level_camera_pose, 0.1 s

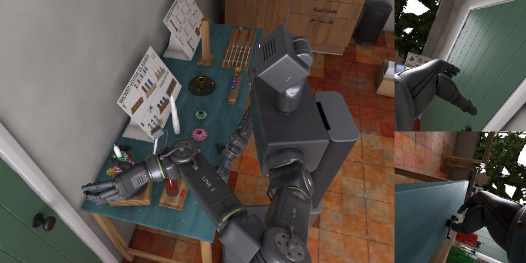R 6 1235 711, -81 57 -13, 15 0 -99, 15, tips 13 20 104, 13 58 105, 5 37 63, -8 34 56, -18 33 50. L -255 616 369, -92 26 30, 36 21 91, 81, tips 13 10 103, 18 -89 104, 3 -89 105, -11 -90 102, -24 -88 86. Base. Camera 2066, -4 78 62, 100 5 0
R502809428419557487515500401015t500500500i500500500m500500500r500500500l500500500 L436654342408526530536521591081t500500500i500500500m500500500r500500500l500500500 B500500500

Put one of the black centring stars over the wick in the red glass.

R500811427419557487515500401014
